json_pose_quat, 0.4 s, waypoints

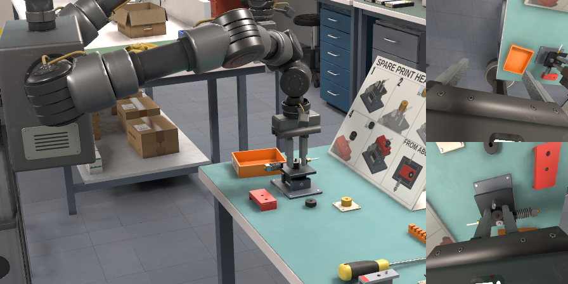R 621 -71 74, 0 0 -100, -99 -11 0, 23. L 619 204 260, 0 0 -100, 0 -100 0, 110. Camera 97 -1634 712, 19 92 -33, 98 -21 -5
{"right": {"position": [0.621, -0.071, 0.074], "rotation": [0.001, 0.746, -0.666, -0.001], "gripper": 0.023}, "left": {"position": [0.619, 0.204, 0.260], "rotation": [0.000, 1.000, 0.000, 0.000], "gripper": 0.110}}

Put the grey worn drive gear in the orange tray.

{"right": {"position": [0.620, -0.070, 0.112], "gripper": 0.000}}
